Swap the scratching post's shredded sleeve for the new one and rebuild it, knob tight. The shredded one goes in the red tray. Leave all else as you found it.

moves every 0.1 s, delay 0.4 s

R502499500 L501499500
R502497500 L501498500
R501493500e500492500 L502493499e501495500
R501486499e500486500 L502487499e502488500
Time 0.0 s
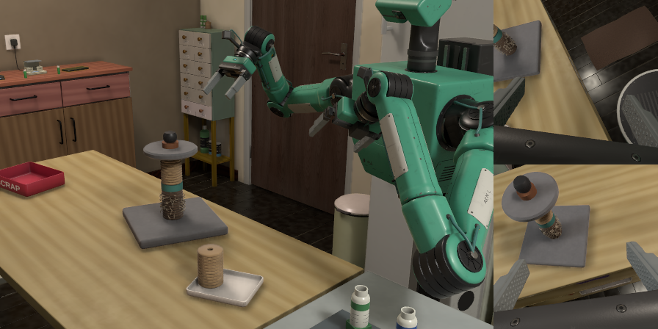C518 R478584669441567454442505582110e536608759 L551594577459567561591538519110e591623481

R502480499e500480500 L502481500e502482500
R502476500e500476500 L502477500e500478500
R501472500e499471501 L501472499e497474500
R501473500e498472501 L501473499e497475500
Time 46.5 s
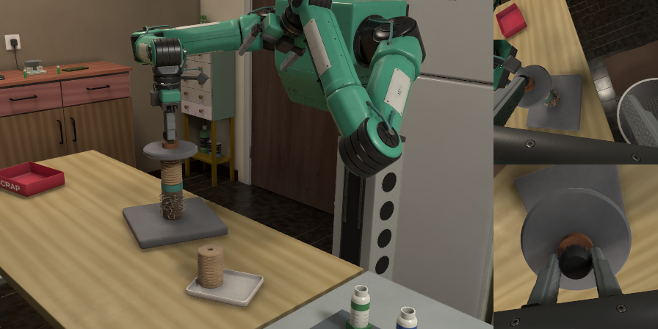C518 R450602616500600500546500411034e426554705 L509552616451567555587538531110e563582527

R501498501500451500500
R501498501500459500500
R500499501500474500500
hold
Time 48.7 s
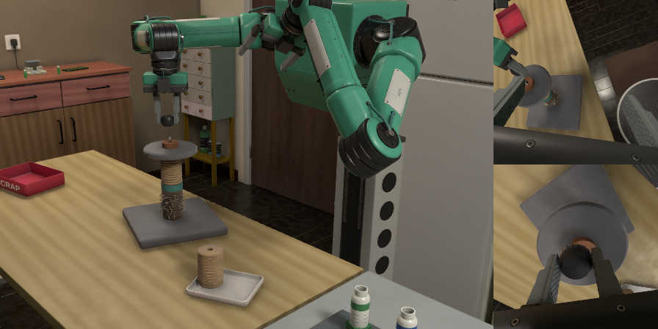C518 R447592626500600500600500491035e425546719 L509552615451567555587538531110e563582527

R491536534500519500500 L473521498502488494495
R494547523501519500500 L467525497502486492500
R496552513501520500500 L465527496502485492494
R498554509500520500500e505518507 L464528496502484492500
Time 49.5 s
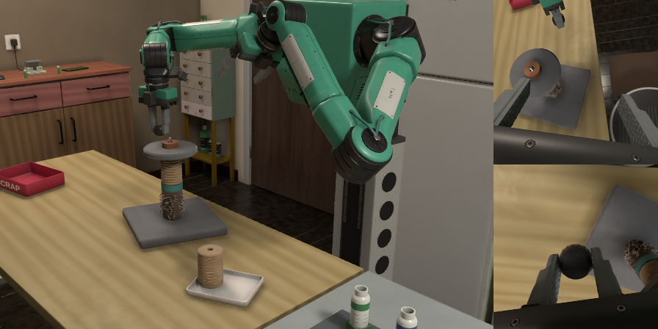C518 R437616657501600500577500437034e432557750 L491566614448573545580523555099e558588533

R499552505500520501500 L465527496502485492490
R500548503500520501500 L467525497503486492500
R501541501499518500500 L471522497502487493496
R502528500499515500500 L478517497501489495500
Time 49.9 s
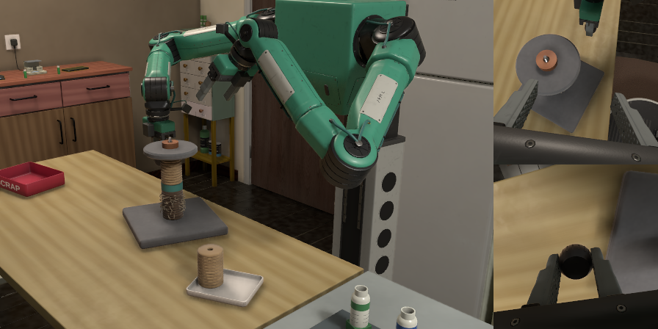C518 R436640661501600501556500417034e434566751 L475579613448578536568511573082e552592538

R501515500500511501500 L486510498501493497500e492505510
R502505499500506501500 L494504499
R502500499
R501498500500500500500
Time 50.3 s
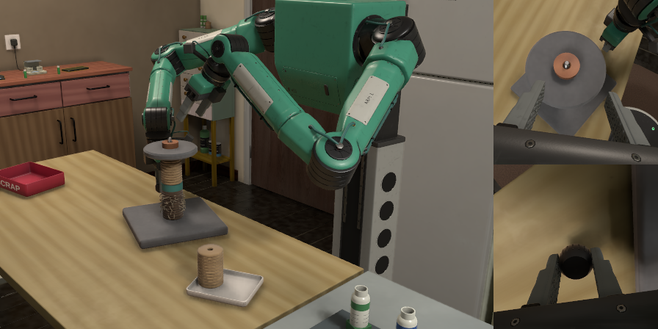C518 R435660662501600500531500405034e436574749 L461590611451583528553502585068e545594544

R501499500 L502499500500499500500
hold
hold
hold
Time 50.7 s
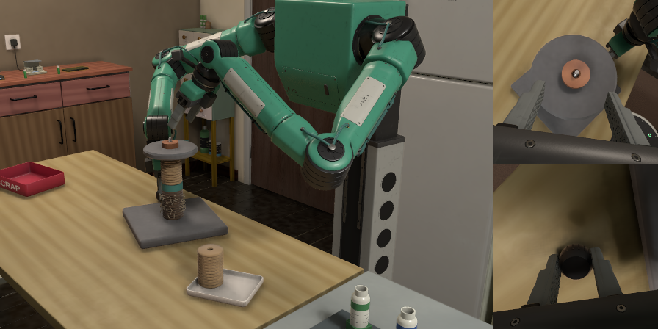C518 R436662662500600500524500403034e436575749 L458592611452583527549500587068e544596545

hold
R501498499 L503499499
R502498498 L503498499
L503498499
hold
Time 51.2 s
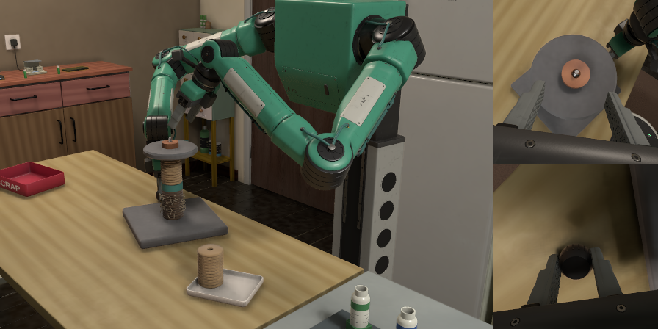C518 R435663662500600500524500403034e436575749 L458592611452583527548500588068e544596545

hold
hold
hold
R501501500
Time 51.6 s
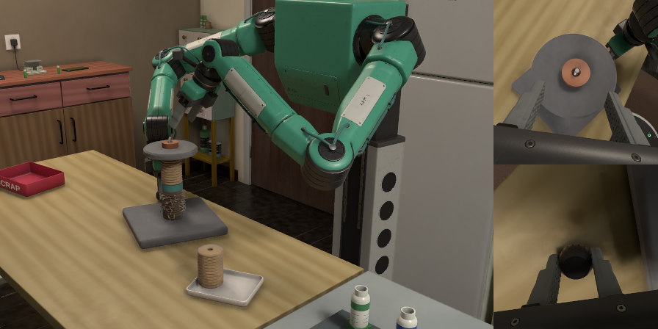C518 R436662661500600500524500403034e436575749 L458592611452583527548500588068e545595545

R501503500
R501504500
R501499500
hold
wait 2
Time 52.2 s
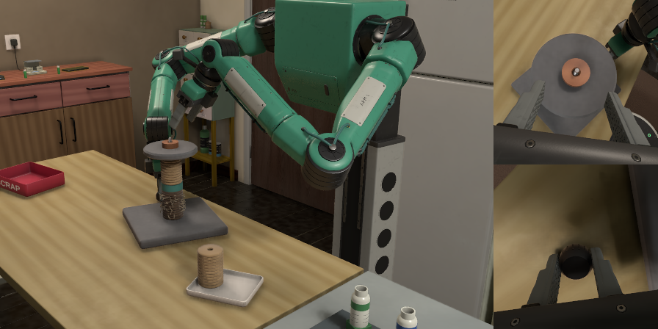C518 R436663661500600500524500403034e436576748 L458591611452583527548500588068e545595545

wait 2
R501499500500500500526 L501500500500500500496
L499504501
L496510503500500500494
L492517506
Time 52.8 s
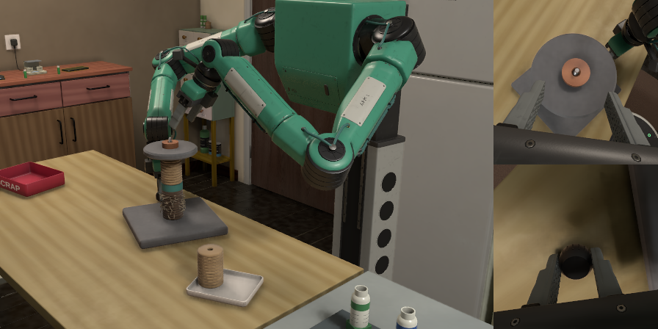C518 R436663661500600500524500403034e436576748 L458592611452583527548500588068e545595545

L489521508500500500496
L488522508
L489520507
L492516505
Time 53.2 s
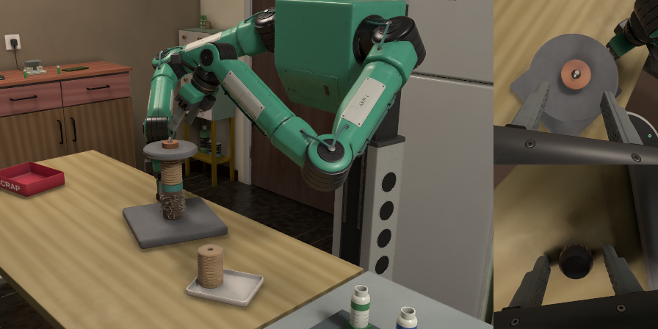C518 R436663661500600500524500403060e436576749 L456596612452584527548500588058e544597547

L495511503
L498505502
hold
hold
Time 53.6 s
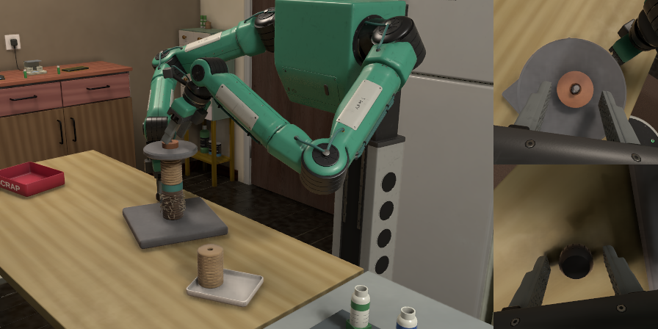C518 R435663661500600500524500403060e436576749 L451605615452584527548500588054e543600550

L502499499500500501494
hold
L501499500500500500494
L501499500500500500494
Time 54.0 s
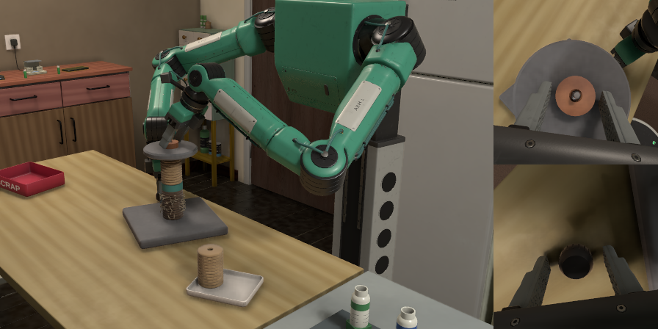C518 R436663661500600500524500403060e436576749 L450607616452584527548500588054e543601551

hold
L502499499500500500494
hold
L502499500500500500494
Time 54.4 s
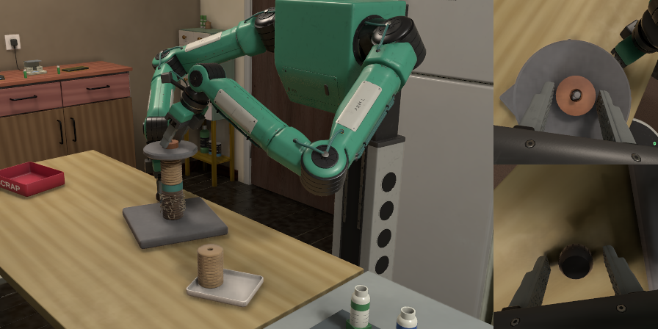C518 R436663661500600500524500403060e436576749 L450606616452583527548500588042e543601551

hold
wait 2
L501491500
R501497500 L501482500
R501490500 L501469499
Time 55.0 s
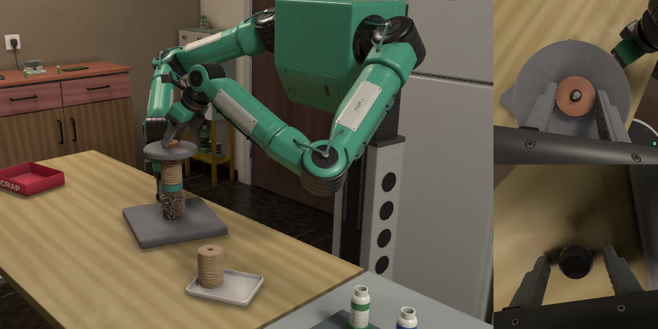C518 R435663661500600500524500403060e436576748 L450606616452583527548500588042e544601551

R501481500 L504461498
R502469498500502500500 L515463489500499501500e498487491
R504461496499505499500 L528472480500497500500e512494485
R506463492498510497500 L538485471500497500500
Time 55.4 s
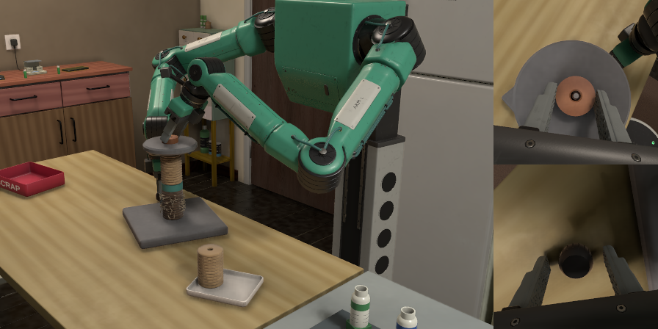C518 R435662661500600500524500403060e436575749 L450600616452584527548500588042e541598550

R507469489497515496500 L542495467500497500500
R507476488496517495500 L543502467500496500500
R507479488496518495500 L543506467500496500500
R507479488496518496500 L541515470500495500500
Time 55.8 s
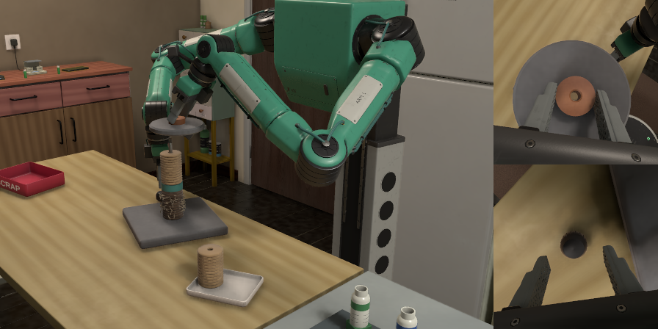C518 R436648660502600498516498401060e435570751 L459588608451583525546500589042e545594544

R507479487496517496500 L537525472500495500500
R507479487495517495500 L530536477500494499500
R506479488495517495500 L524543481500494499500e552517501
R506480489496517496500 L521546484500494500500e551516504
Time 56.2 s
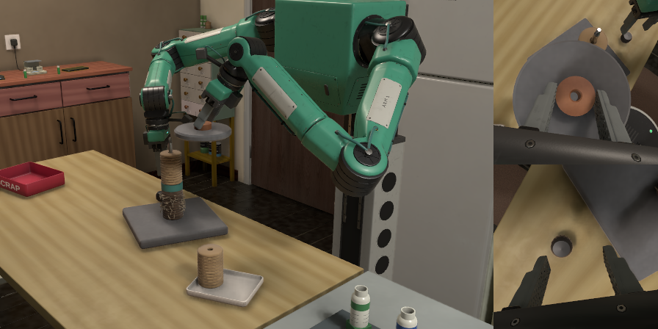C518 R439638655507599491489491401060e435569751 L477591594449583522540500592042e566596534

R506481488496517496500 L520546485500494500500
R507482487496518495500 L521547485500494500500
R506483488496518495503 L520546485500495500500
R506484488496517496500 L519546486500495500500
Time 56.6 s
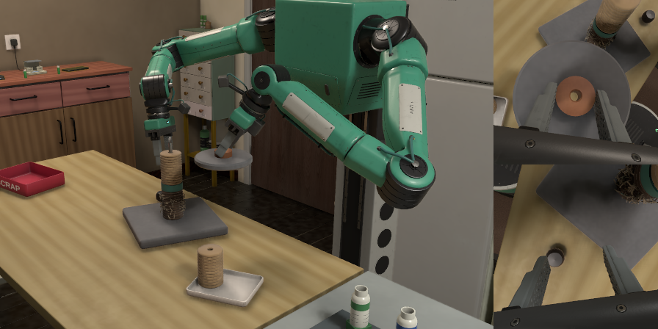C518 R441629649511598482464487408060e435568752 L488609586448583518532500595042e589603533

R506484488496517496500 L518547487500495500500
R506486488495517495500 L516549489500495500500
R505487488495517495503 L512549491
R505488488496517496500 L507543496500498500500
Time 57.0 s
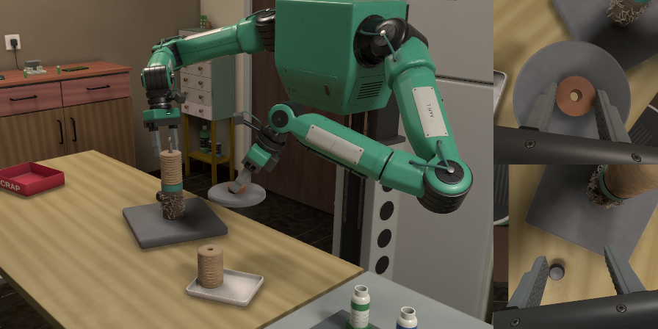C518 R444622644511596473440485422063e435568752 L496629579447583514524500597042e608605536

R505488488496517496503e498499496 L503536499
R505489488496517495500 L501524500
R505490488496518495503 L501514501
R506492488495517496500 L501505500
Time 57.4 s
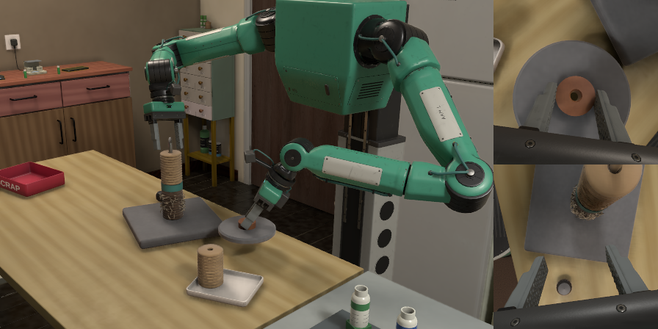C518 R446616638510593464421485441066e435568751 L501650575446583511519499598042e619607540

R506492489495517496503
R505492489496517496500
R504492489496518496503
R505492488496518495500
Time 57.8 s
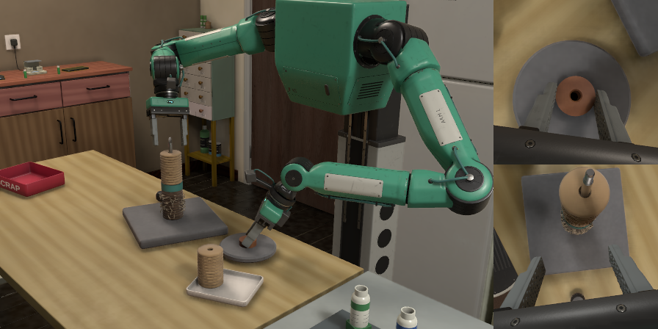C518 R448613633506590456407488464072e434569749 L501658575446583511519499598042e620609543

R505492489496517495500
R504493490496516496500
R504493491496515497503
R503494493497512497500
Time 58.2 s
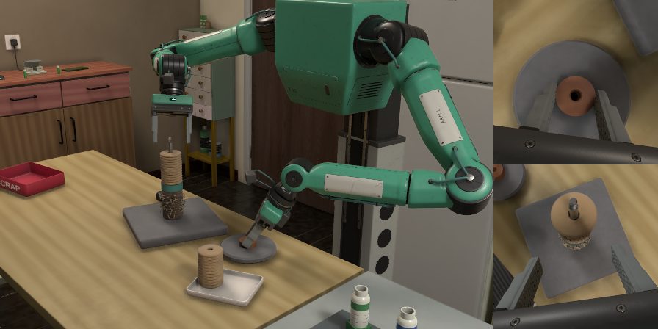C518 R449609628499586450401493490078e434572746 L501658575446584511519499598042e620609543

R502496495498508498500
R502498498
hold
hold
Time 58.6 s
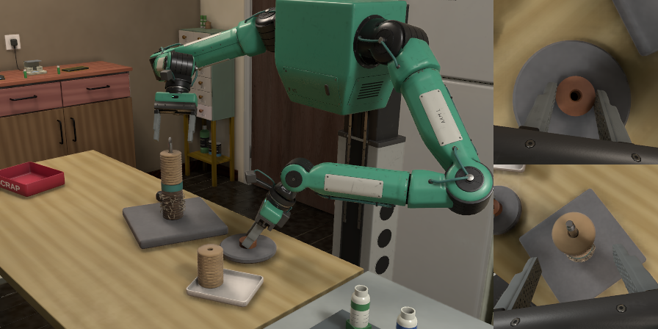C518 R451607624493584446401499512081e434575743 L501658575446584511519499598042e620609543

hold
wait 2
R500500502 L500499502
hold
L500499501
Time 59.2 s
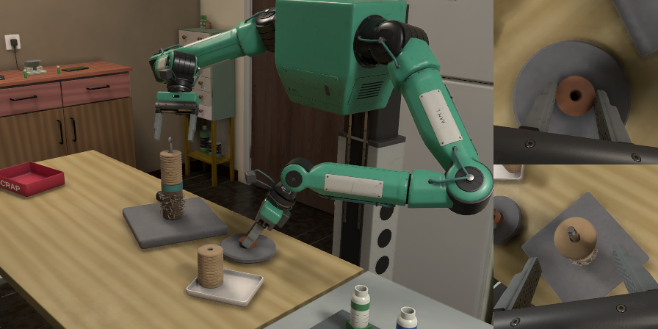C518 R451606623492583446401500515081e434575742 L501658575446584511519499598042e620609543

hold
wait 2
L501500501
L501502501
L501504501
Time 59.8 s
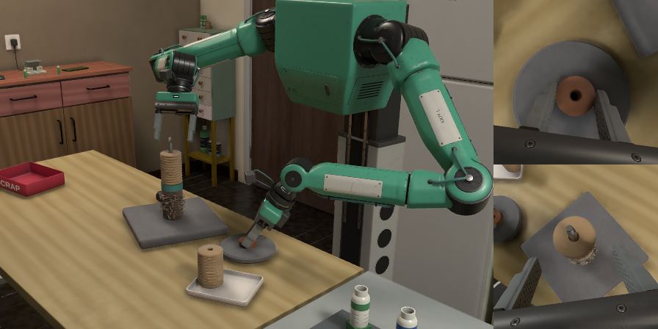C518 R451607623492584446401500515081e434575742 L501658575446584511519499598042e620610543

L501504500
L501499501
hold
L500499500500500500500
hold
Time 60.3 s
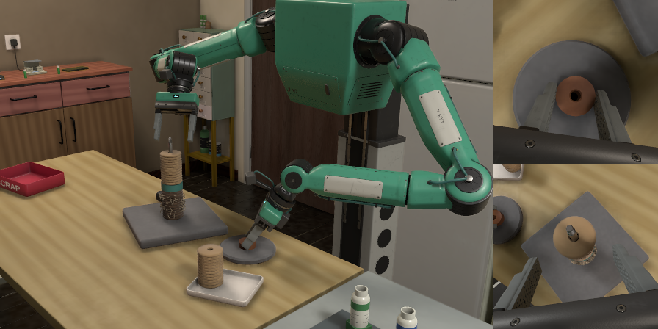C518 R451607623492583446401500515081e434575742 L501659575446583511519500598042e620610543

hold
hold
R500504497500500500497 L501499501500500500525
R500510494
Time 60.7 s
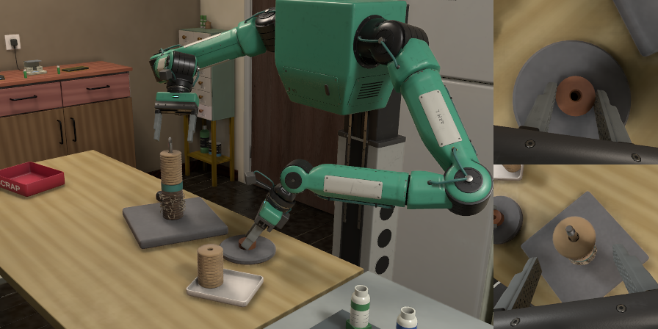C518 R451607623492583446401500515081e434575742 L501659575446583511519500598042e620610543

R499516489500500500497
R499520486
R499521486500500500497
R499519488
R499515490500500501497
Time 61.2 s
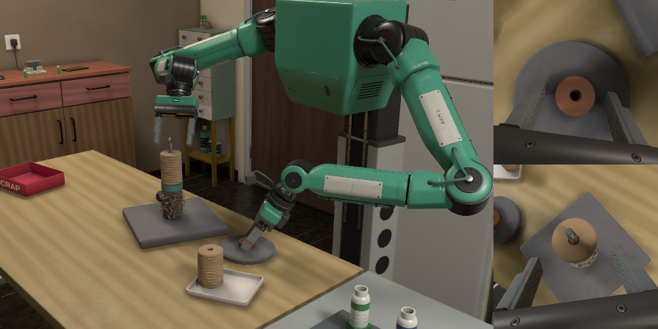C518 R450611620492584446401500515075e434578740 L501659575446583511519500598067e620610543

R500512493
R501506497499500500500
hold
hold
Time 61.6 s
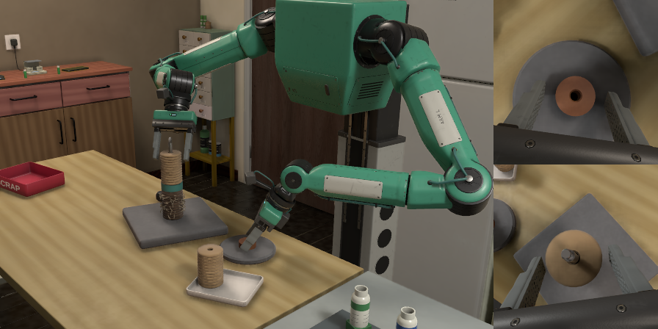C518 R449619615492584446401499515069e435583735 L501659575446583511519500598067e620610543

R501499501500500500497
hold
R500499500500500500497
hold
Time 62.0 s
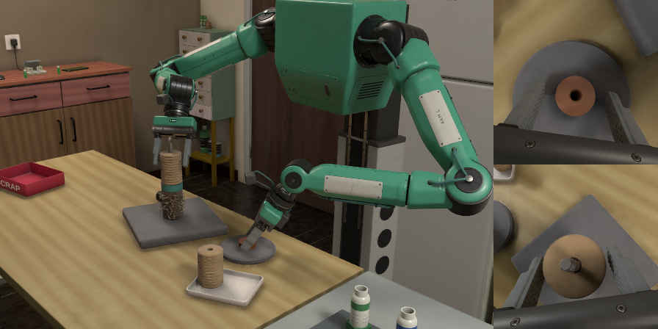C518 R449621614492583445401500515069e436584734 L501659575446583511519500598067e620610543

R501499501500500500497
hold
R501499501500500500497
hold
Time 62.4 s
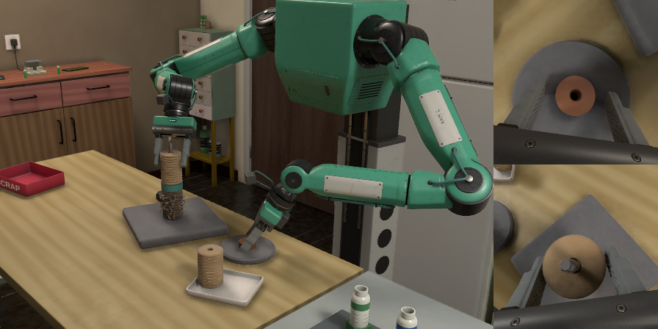C518 R449621614492583445401500515063e436584734 L501659575446583511519500598067e620610543

R500499500500500500497
hold
R501499501500500500497
hold
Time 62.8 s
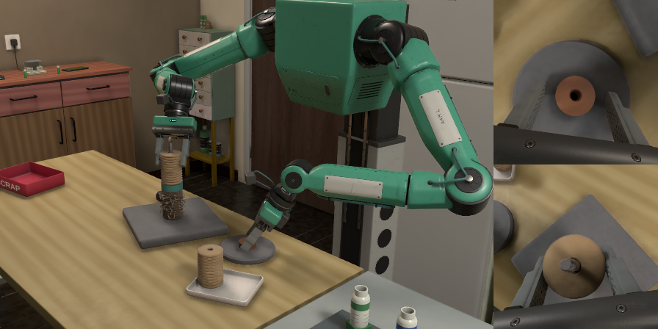C518 R449621614492583446401500515057e436584734 L501659575446583511519500598067e620610543

R501499501500500501497
R501499501500500501497
R501499501500500500497
R501499501500500500497
R500499500500500500497
